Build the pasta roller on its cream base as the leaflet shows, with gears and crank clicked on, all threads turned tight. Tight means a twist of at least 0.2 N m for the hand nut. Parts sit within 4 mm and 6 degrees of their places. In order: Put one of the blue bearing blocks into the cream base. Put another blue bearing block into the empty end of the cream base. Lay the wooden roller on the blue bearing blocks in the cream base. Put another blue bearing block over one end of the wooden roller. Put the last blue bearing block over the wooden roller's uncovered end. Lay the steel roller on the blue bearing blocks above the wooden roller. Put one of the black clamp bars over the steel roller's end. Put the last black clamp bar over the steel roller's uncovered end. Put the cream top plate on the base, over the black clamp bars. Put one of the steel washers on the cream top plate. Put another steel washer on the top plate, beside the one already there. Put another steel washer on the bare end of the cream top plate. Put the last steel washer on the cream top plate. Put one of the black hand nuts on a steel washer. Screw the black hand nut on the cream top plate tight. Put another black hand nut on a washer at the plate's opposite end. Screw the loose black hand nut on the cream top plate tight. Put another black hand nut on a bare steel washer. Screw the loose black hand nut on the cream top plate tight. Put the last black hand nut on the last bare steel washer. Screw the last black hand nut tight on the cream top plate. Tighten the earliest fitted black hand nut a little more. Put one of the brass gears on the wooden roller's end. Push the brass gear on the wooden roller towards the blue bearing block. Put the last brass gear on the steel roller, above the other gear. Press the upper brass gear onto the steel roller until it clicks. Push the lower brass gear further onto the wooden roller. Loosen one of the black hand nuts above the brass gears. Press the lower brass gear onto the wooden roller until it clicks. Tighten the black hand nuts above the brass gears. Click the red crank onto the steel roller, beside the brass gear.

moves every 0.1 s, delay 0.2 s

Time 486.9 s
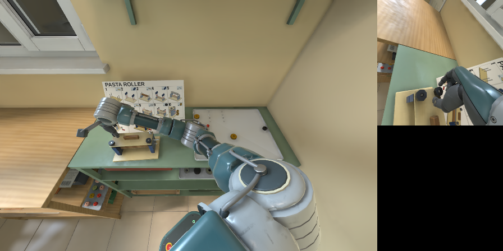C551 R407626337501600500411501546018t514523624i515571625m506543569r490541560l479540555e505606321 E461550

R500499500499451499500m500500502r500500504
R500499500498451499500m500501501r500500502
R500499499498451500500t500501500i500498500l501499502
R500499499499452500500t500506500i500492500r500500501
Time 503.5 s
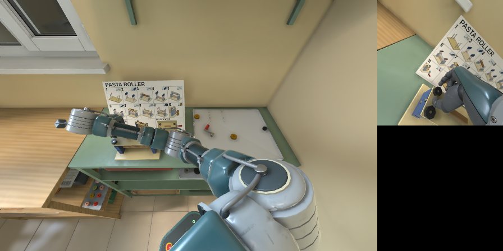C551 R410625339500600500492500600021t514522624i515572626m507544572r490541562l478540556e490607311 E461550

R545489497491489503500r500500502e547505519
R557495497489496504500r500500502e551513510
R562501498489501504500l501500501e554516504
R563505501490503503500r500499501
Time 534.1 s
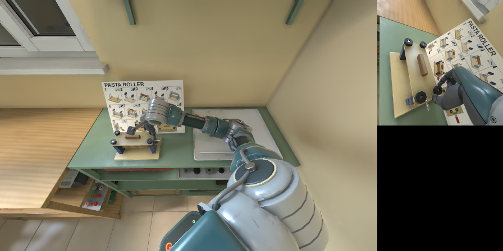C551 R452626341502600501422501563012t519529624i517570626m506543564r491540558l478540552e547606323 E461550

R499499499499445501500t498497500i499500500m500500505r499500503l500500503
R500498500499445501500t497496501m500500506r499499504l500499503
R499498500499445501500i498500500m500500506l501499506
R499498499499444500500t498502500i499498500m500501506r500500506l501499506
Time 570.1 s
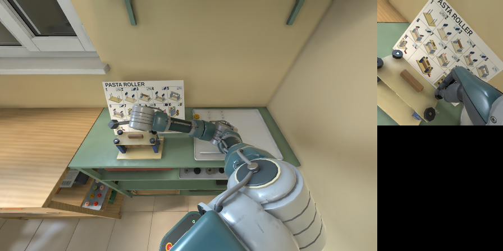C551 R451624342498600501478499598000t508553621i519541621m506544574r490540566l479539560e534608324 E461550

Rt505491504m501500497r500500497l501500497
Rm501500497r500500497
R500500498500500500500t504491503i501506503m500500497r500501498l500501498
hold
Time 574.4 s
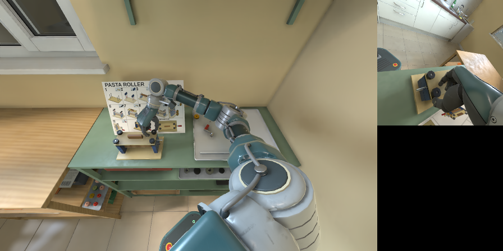C551 R452626342501600500430500429020t514523624i515571625m506544574r490540566l479539560e540594331 E461550

R503499499500480500500i500496500
R499499499499484500500i500495500
R499499499500493500500i500495500
Ri500495500
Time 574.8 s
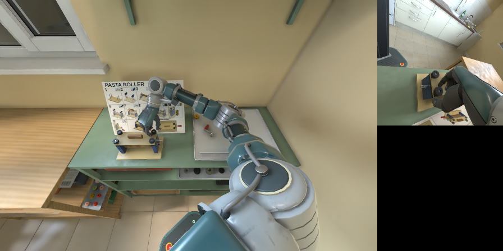C551 R454626342500600500444500417018t515523624i515568625m506544574r490540566l479539560e538593332 E461550

Ri500499500
Rt501512498i502489497m500500499r500500499l500500499
Rt502527492i504474489m500500497r500500497l501500497
Rt505540483i508461479
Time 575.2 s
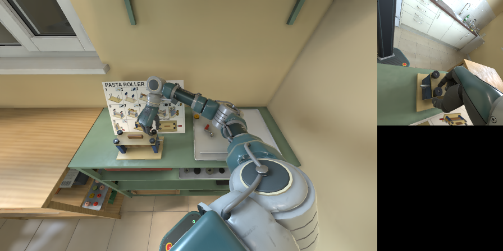C551 R454626342500600500447500415017t515523624i515565626m506544574r490540566l478539559e537593332 E461550

Rt504539481i509459476m500500497r500500497l501501497
R501499499500501500500t504539480i509458475m500500497r500500497l501500498
R501499499500507500500m500500497l500500498
R500499498500514500500m500500497r500500497l500500498
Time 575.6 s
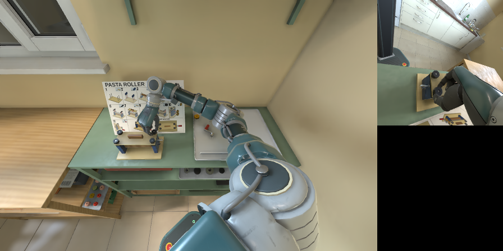C551 R454626342500600500447500415008t517531623i515563625m506544571r491540562l479540556e537593332 E461550

R500500498500518500500m500500497l500500498
R500500498501519500500m500500497r499500497l500501498
R500500498501519500500
R499500498501519500500t509538481m500500497r500501498l500501498
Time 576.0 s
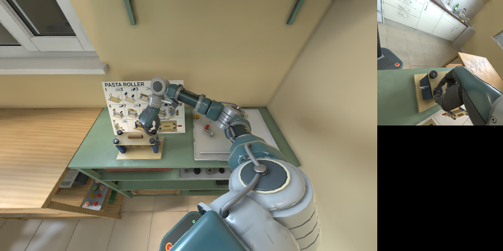C551 R454626342500600500430500428007t513531623i516563625m507544567r491540559l479540554e541594331 E461550

R499500499500519500500
R499500499500518500500
R499500499501518500500t514538480m500501499r499502499l500501499
R499500500501519500500
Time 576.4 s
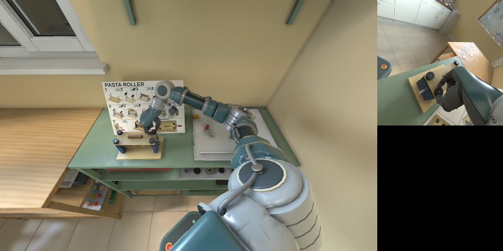C551 R454626342500600499413500450006t508532622i517562625m507544564r491541557l479541551e547594330 E461550

R499500500501520500500t518538480i507460476
R499499500501519500500
R499500501501519500500t522539480i507461477r500501500
R500499501501519500500
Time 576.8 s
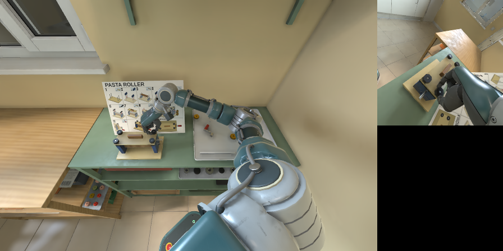C551 R454626342500600500403500475005t503532622i518560624m507545563r490542556l478542551e552595329 E461550

R500499502501515500500t526540479i507463478
R500499502501510500500e506496500
R501499502502508500500t529540478
R501499503502508500500
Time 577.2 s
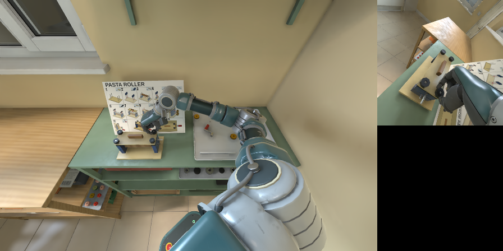C551 R454626341500600499400500497004t500532621i518558624m507545563r490543556l478542551e556595328 E461550

R501499503501508500500
R501499503501508500500
R502499503501508499500
R502499503501508499500i507466479
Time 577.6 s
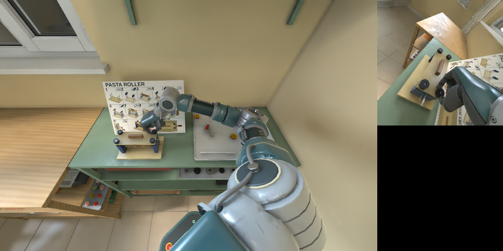C551 R454626341499600499400499506003t498533621i518557624m507545563r490543556l478542551e557594328 E461550

R502499503502508499500
R502499503502508499500
R502499503501509499500
R500499499500499500500
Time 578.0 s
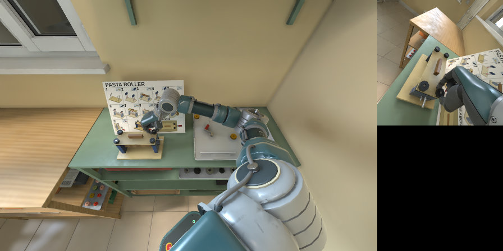C551 R454626341499600499401499515003t498533620i518557624m507545563r490543556l478542551e558594327 E461550

hold
R501499499
hold
hold
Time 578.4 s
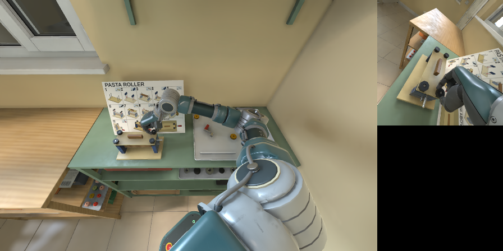C551 R453626340498600498401499514003t497533620i518557624m507545563r490543556l478542551e558594327 E461550

Rt523534485i504471484
Rt511513498i501489496
Rt500499500i500501500
Rt501498500i499502500
Rt501498500i499502500
Rt502498500i499502500
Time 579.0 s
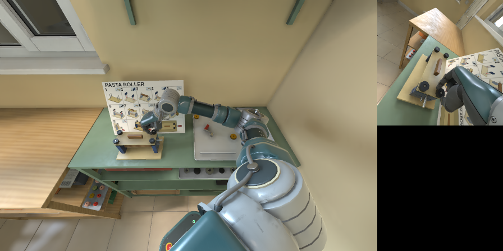C551 R453626340499600498401499515004t496532620i518557624m507545563r490543556l478542551e558594327 E461550

Rt504494501i499505500m500500501r500500501l500500501
Rt512490503i498512501m500499505r500498503l500498504
Rt516492504i498515501m500500506r500497504l500499503
Rt513496503i498511501m500500506r500498506l501498505
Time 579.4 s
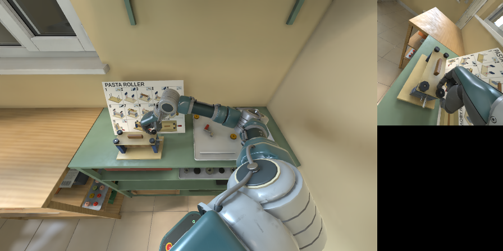C551 R454626341499600499401499515009t497528620i518561624m507545563r490543556l478542551e558594327 E461550

Rt507500502i499502501m500500506r500499504l501500503
R499491497501494499500t503501500i499497500m500499505l500500503
R499482495501487499500t502501500i500496500r500500502l500500502
R500482491501483499500r500500502
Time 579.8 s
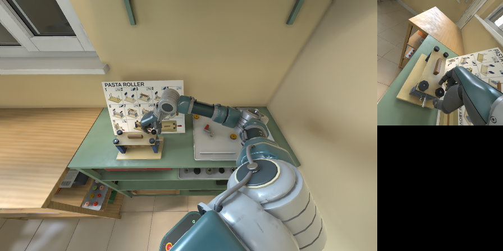C551 R454626341499600499401499515024t513521624i515575625m507544571r490540562l478540556e558594327 E461550

R501488485500481499500r500500502l501500501
R501494481500480499500r500500502l501500501
R500497480500480500500
R500501481499481500500l500499501
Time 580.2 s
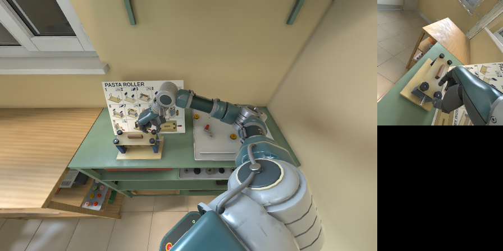C551 R454620337500600500400501492021t514522624i515571625m507544574r490540565l478540558e555592329 E461550

R501506483499481500500
R500512489500483500500
R500517494500485500500
R500513497499491499500
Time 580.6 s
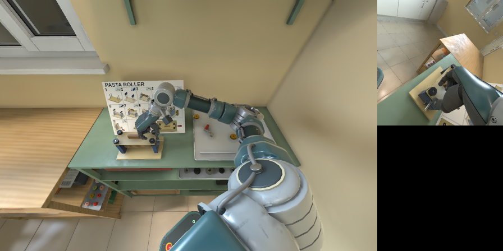C551 R454621330500600501407500464021t514522624i515571625m507544574r490540566l479539559e553593329 E461550

hold
hold
R500499499
hold
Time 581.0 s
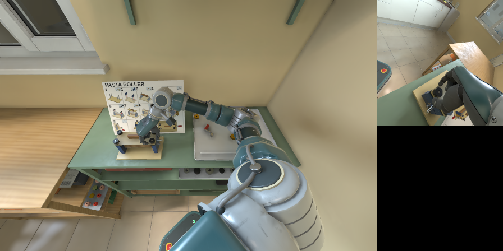C551 R454626329501600500413501451021t514522624i515571625m507544574r490540566l478539559e551595329 E461550

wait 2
R501499499500500501500t501502500i500498500
R502499500500502501500t501509498i501491498m500500499r500500499l500500499
R501499500501513501500t501504500i500495500m500500501r500501500l501500500
R500500499501523501500t500503500i500497500
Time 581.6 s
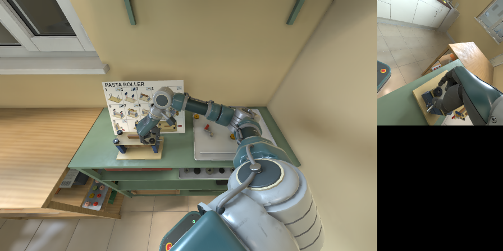C551 R454626329500600500413500452019t515523624i515570625m507544574r490540566l478539559e552595329 E461550

R500500498500518500500i499503501r500500501
Rt500502501
R500500499t500503501
R500500499501499500500t500504501i500501500
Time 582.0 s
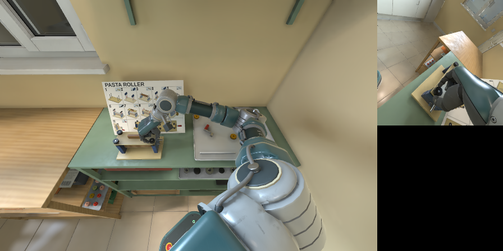C551 R454625329500600500404500473014t515527624i515568626m507544574r490540566l479539559e556594328 E461550

Rt500505500
Rt500505499i501494499
Rt502522492i503477493m500500498r500500498l500501498
Rt504537482i506463483m500500497r500500497l500500497
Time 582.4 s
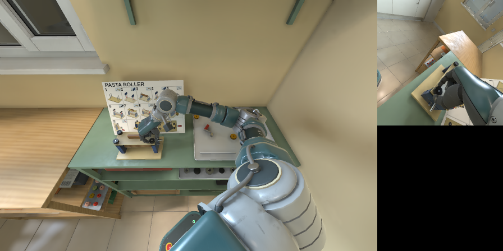C551 R455626329500600501404500472011t515530625i515569626m507544575r490540566l479539559e556594327 E461550

Rt505543475i508458476m500500497r500500497
Ri508459477m500500497r500500497l501500497
R499499498500504500500t505543476i508458477m500500497r500500497
R499499498500511500500m500500497r500500497l501501498
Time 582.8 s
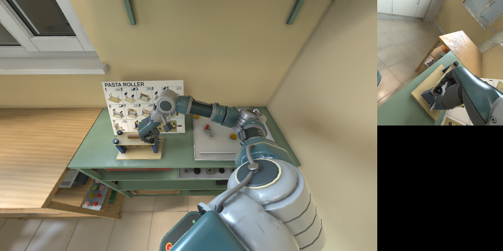C551 R455626329500600501404500472006t516533624i515566625m507544572r490540563l479539557e556594327 E461550

R499499498500515501500t505542476m500500497r500500497l500500498
R499499498500517501500
R498499499501518500500m500500497r500501497l500500498
R498499499501518500500
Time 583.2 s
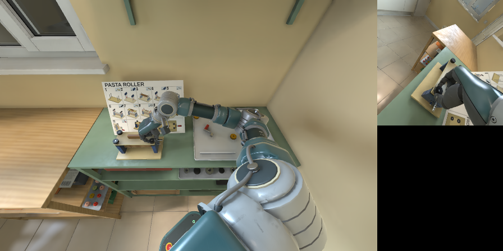C551 R455626329499600500401499488006t514533624i516565625m507544568r490540560l479540554e558594327 E461550

R498498500501518500500t510542476m500500497
R499498501501519500500t512542476r499501499l500501499
R499498501501519500500
R499498501501519500500t515542476m500501499r500501499l500501499
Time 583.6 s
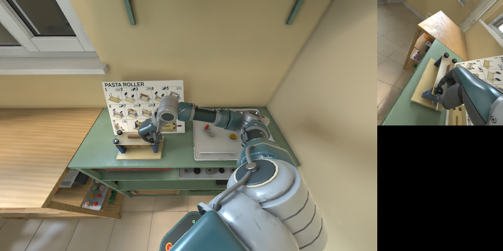C551 R454626329500600500401500514005t509534623i517565625m507544564r490541558l479540552e559596326 E461550

R499498502501519500500
R499498502501518500500t518542475i506460477r500501499l500501499
R500498502501519500500t520542475i506461478
R500497502501519500500
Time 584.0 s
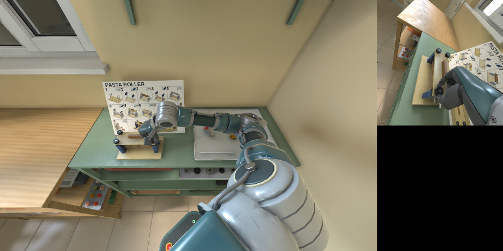C551 R454626329500600500408500540005t505534623i518563625m507545563r490542557l478541551e557598325 E461550

R500497502501519500500t522542475r500501499
R500497502502519500500
R501497502502517500500
R501497502501512500500t523543474
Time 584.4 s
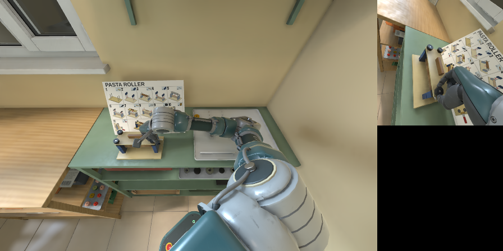C551 R454626329499600499421500562005t505534623i518563624m507545563r490543556l478542551e554602324 E461550

R501497502501509499500
R501497502501508499500
R501497502501508500500
R501497502501507500500t524543474
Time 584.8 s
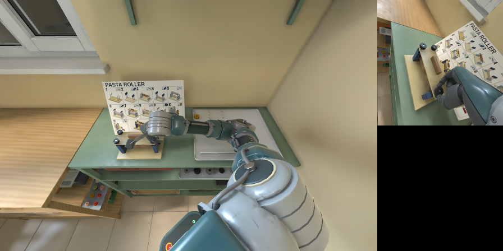C551 R454626329499600500431500573005t505534623i518563624m507545563r490543555l478542551e550605323 E461550

R501497502501507499500
R501497502501508499500
R501497502501508500500e494499502
R502497502501508500500
